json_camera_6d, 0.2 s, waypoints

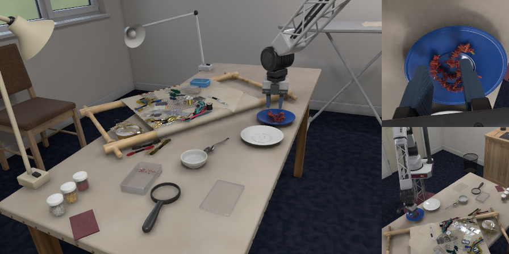R 336 -93 1223, 7 89 44, 94 9 -32, 35. Camera 540, -7 -89 -44
{"arm": {"position": [0.336, -0.093, 1.223], "rotation": [0.327, -0.440, 0.836, 0.942, 0.087, -0.323], "gripper": 0.035}}

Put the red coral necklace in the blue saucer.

{"arm": {"position": [0.329, -0.122, 1.197], "rotation": [0.321, -0.442, 0.838, 0.944, 0.083, -0.318], "gripper": 0.035}}
